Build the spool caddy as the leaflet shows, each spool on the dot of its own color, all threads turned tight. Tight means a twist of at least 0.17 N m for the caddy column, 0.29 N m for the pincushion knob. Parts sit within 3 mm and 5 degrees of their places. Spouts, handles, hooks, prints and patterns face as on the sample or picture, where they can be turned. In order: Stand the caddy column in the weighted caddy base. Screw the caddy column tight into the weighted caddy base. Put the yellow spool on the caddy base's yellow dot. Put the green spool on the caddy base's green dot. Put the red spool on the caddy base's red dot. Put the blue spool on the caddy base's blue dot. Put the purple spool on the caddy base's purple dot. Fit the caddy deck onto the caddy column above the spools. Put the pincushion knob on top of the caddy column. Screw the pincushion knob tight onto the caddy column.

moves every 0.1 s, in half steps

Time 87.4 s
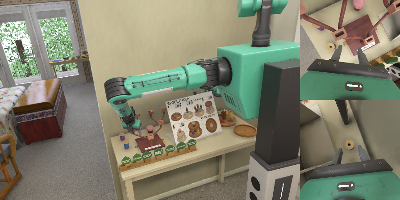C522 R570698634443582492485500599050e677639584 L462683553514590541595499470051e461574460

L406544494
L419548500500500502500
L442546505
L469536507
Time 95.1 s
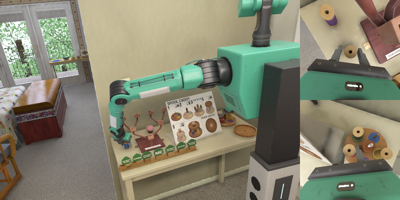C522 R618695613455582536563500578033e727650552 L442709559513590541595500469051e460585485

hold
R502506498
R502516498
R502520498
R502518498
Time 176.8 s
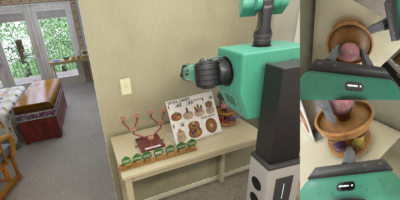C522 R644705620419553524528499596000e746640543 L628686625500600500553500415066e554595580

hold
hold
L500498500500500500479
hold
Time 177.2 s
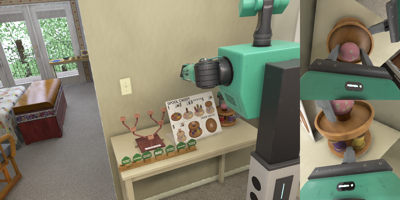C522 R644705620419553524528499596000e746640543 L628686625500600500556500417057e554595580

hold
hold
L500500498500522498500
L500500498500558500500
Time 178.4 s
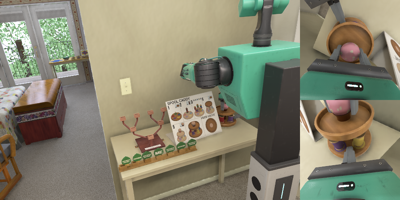C522 R644705620419553524528499596000e746640543 L628686625500600500424500435056e554594581

L500500498502574500500
L500500498500540500500
hold
hold
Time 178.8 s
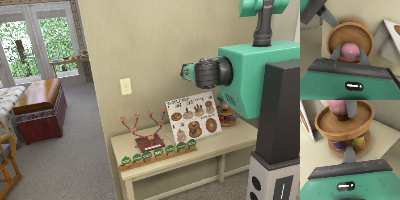C522 R644705620419553524528499596000e746640543 L628686625501600500411501455056e554594581

R501514492 L500500498500504500519
R503500491 L500496498
R515486492 L498472498
R529470490 L498444498502502500500
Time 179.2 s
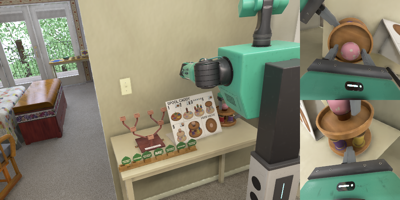C522 R646703619420555523528500596000e748638543 L628683625500600500410500457075e554593581

R554462480 L497426492511502494500
R571464473 L496426486521500491500
R567470476 L493432481528500488500
R552478482 L494442475530500485500
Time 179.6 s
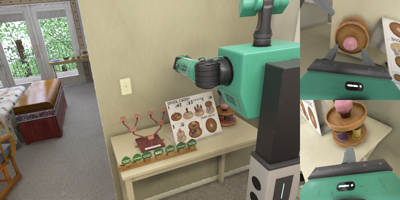C522 R660697614420556524528500596000e758629538 L627668623507598517410514458075e544582582

R535484489 L490458475524500486500
R521488493 L487470482519500489500
R513494494 L488484488
R508494497 L491490491504500497500
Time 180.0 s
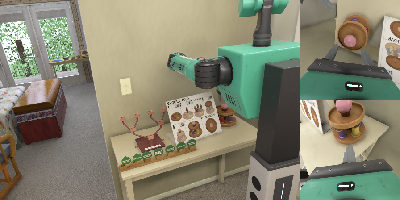C522 R664695613420556523528500596000e762625535 L625662619514595527411524460075e534576580

L495496495
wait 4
L497498496
hold
hold
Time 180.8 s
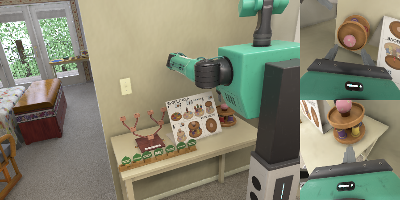C522 R664695613420556523528500596000e762624535 L625662619514595528412524460075e533576580

hold
R500498498500500500540
R500498498500500500540
R499498496500500500540
R497498496500500500540
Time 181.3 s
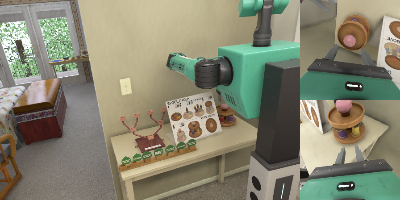C522 R665695613420556523528500596040e762624535 L625662619514595528412524460075e533576580

R498498498500500500535
hold
hold
hold
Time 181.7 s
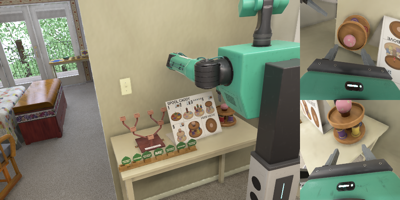C522 R664695613420556523528500596075e762624535 L625662619514595528412524460075e533576580

hold
hold
hold
hold
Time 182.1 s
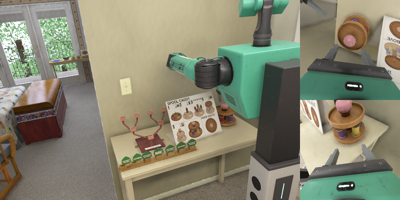C522 R664695613420556523528500596075e762624535 L625662619514595528412524460075e533576580

hold
hold
hold
hold
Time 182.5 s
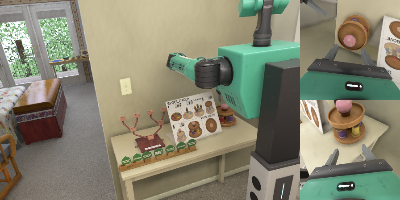C522 R664695613420556523528500596075e762624535 L625662619514595528412524460075e533576580

done
